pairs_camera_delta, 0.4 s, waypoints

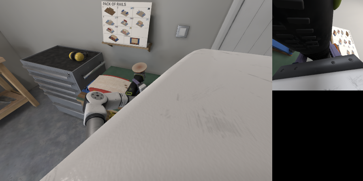R -7 -54 808, -56 -55 62, -21 -63 -75, 61. Base. Head -52 42. Camera 665, 0 -74 -67

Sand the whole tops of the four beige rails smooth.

position x=-15 y=+18 z=+24 rotation rx=-7.2 ry=-8.3 rz=+6.7 grip=-10 | base forward=+0 left=+0 turn_left=+0.0
